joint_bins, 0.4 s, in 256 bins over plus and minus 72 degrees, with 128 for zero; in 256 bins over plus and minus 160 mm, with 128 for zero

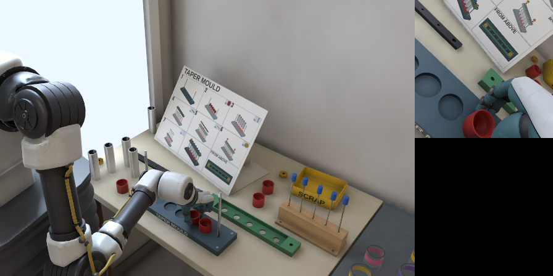R joints -18 12 115 8 -59 6, 351 -279 818, 0 0 -100, 100 0 0, 31, tips 14 24 124, 24 70 125, 6 69 126, -10 43 56, -22 42 51. Torso joints 431. Base. Camera -439 -762 1729, 72 40 -56, 50 -87 1

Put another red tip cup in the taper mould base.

128 128 129 128 128 128 91 128 120 129 128 135 129 128 133 128 128 128 128 128 128 128 128 128 128 128
